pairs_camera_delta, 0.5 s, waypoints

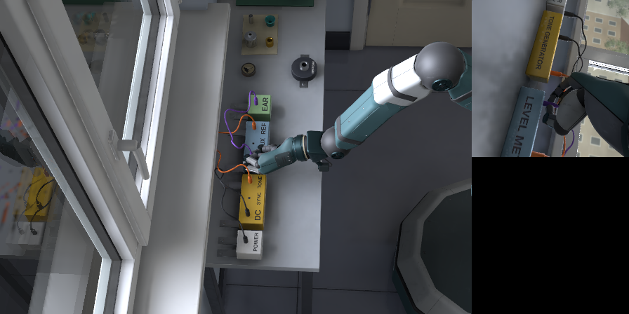R 31 -6 1972, -64 -21 74, -71 53 -46, 0, tips 15 37 106, 19 54 107, 7 44 63. Camera 1766, -7 -49 -87

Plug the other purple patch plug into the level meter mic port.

position x=+0 y=+1 z=-1 rotation rx=+0.1 ry=+0.2 rz=-0.1 grip=+4 thumb thumb_x=+0 thumb_y=-4 thumb_z=+0 index index_x=+0 index_y=+4 index_z=+0 middle middle_x=+0 middle_y=+0 middle_z=+0
